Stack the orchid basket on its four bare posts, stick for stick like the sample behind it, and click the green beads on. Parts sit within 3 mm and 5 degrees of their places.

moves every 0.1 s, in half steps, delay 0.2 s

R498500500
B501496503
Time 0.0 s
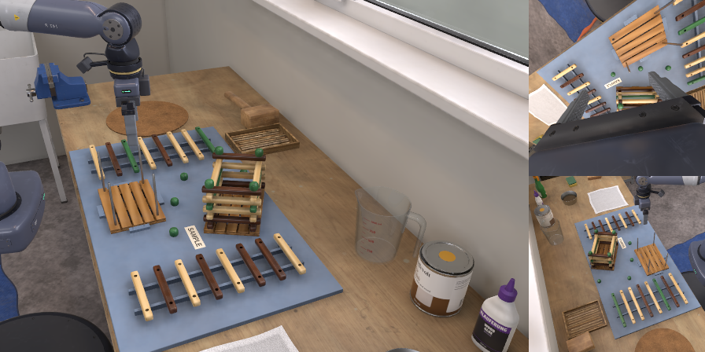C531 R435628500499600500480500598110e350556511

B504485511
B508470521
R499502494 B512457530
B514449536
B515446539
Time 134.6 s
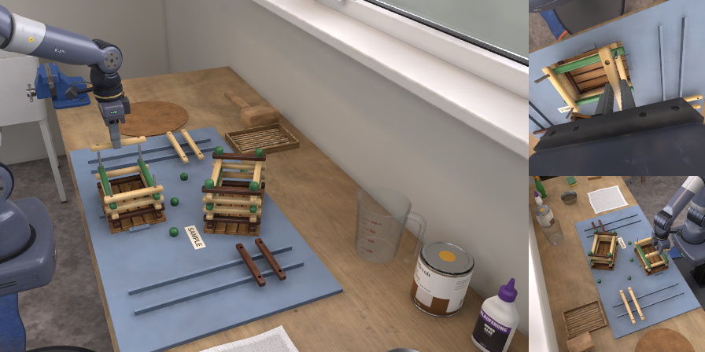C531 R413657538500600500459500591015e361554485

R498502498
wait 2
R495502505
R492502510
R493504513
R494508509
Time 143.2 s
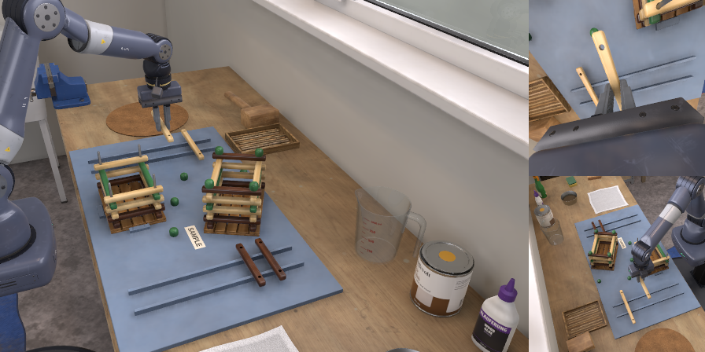C531 R433661569500600500409500459015e382565512

R463474400
R464482402
R463486400
R463492398
R462496402
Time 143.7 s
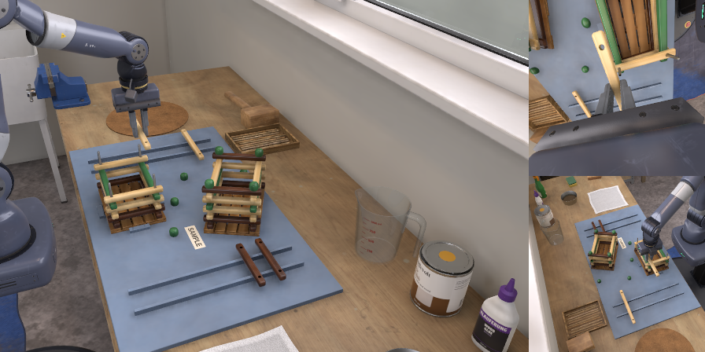C531 R423655542500600501409500459015e368556492

R463500406
R467504417
R474510431
R481512447
R487512464
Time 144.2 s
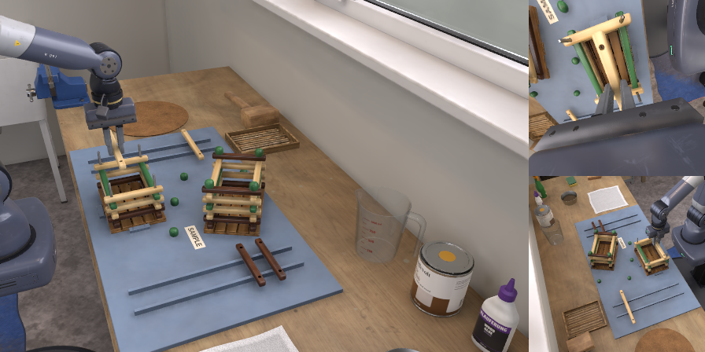C531 R414656520500600500409500459015e354554478

R492512480
R496508491
hold
hold
hold
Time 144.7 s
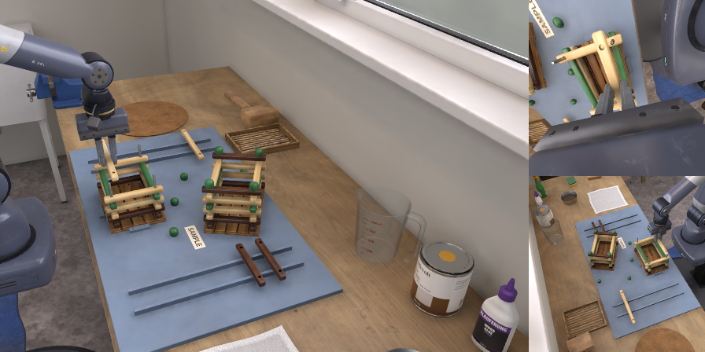C531 R413658517500600500409500459015e351554476

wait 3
R491502496
R485504493
R483504492
R487506493
R491508494
R497510497
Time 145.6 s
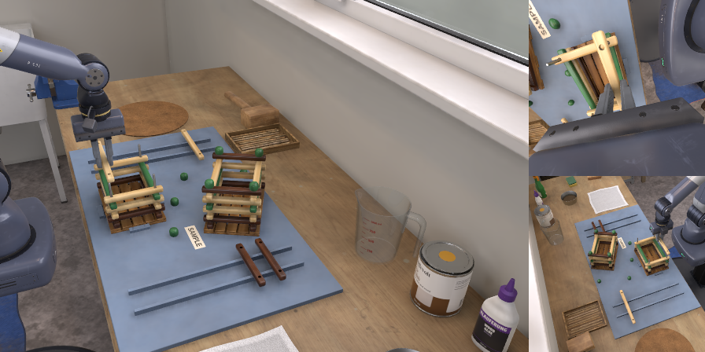C531 R410659515500600500409500459015e349554475

R498514500
R498520500
R498526498
R498530498
R498532500
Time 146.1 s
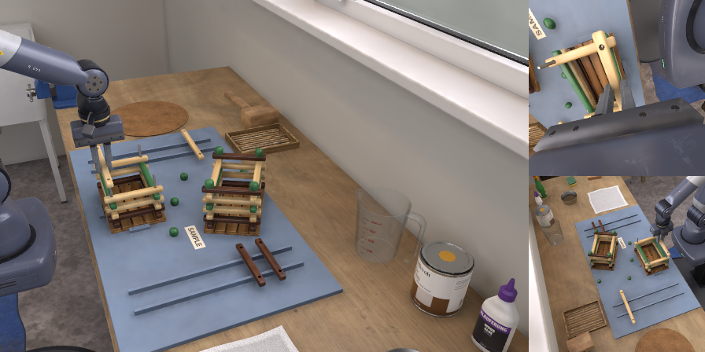C531 R410663515500600500409500459015e352554477

R498530500
R498522498
R498512498
R498506500
hold
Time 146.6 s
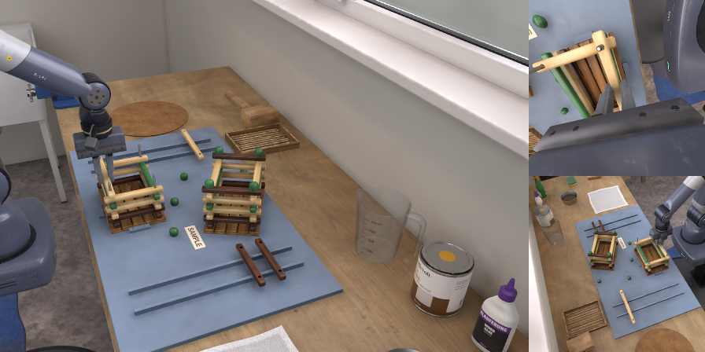C531 R410670515500600500409500459015e356554480

hold
R498502498500500500512
hold
hold
hold
hold
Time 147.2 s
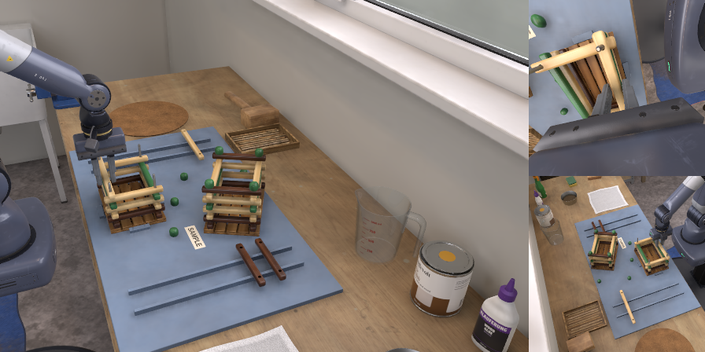C531 R410670515499600500409500459027e357554480

hold
R498486500500500498507
R500472502500500498513
R508456518500500500500
R520444541
R529450564
